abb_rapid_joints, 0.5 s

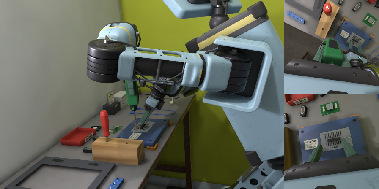R joints 76 22 -69 123 27 -108 -105, 452 -59 79, 50 0 -86, 3 -100 2, 63. L joints 129 32 -85 113 -76 98 98, 425 109 260, 0 1 -100, 27 -96 -1, 42. Torso joints 407. Base. Camera 7 1003 520, 38 -89 -27, -93 -37 -9
T_ROB_R: MoveAbsJ [75.8,21.7,-68.6,123.3,26.9,-107.9,-105.2], vmax, fine, tool0;
T_ROB_R: g_MoveTo 63.3;
T_ROB_L: MoveAbsJ [128.7,32.1,-84.6,112.7,-75.7,97.6,97.9], vmax, fine, tool0;
T_ROB_L: g_MoveTo 41.8;
Set_torso [406.8];
Set_base [0.0,0.0,0.0];

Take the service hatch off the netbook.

T_ROB_R: MoveAbsJ [74.0,23.5,-70.0,118.2,24.7,-100.8,-106.7], vmax, fine, tool0;
T_ROB_L: MoveAbsJ [128.8,32.0,-84.5,112.6,-75.6,97.7,97.9], vmax, fine, tool0;
T_ROB_L: g_MoveTo 31.8;
